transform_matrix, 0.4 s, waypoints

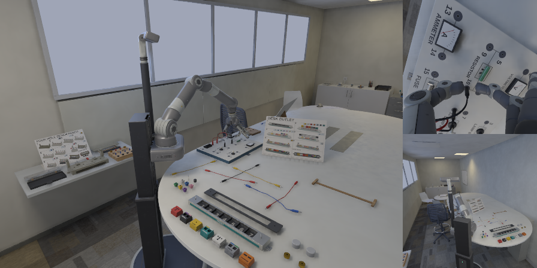R 570 405 72, 8 -4 -100, 90 -42 9, 21, tips 0 -23 158, 30 124 158, 0 21 160, -30 123 158. Base. Camera 198 -1453 798, 5 94 -35, 100 -7 -2
matrix: 0.420 0.904 0.076 0.570 0.907 -0.418 -0.041 0.405 -0.005 0.086 -0.996 0.072; gripper: 0.021; thumb: 0.000 -0.023 0.158; index: 0.030 0.124 0.158; middle: 0.000 0.021 0.160; ring: -0.030 0.123 0.158
base: 0.000 0.000 0.000

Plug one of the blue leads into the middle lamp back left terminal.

matrix: 0.420 0.904 0.076 0.572 0.907 -0.419 -0.039 0.408 -0.003 0.085 -0.996 0.075; gripper: 0.020; thumb: 0.000 -0.022 0.158; index: 0.030 0.124 0.157; ring: -0.030 0.125 0.156
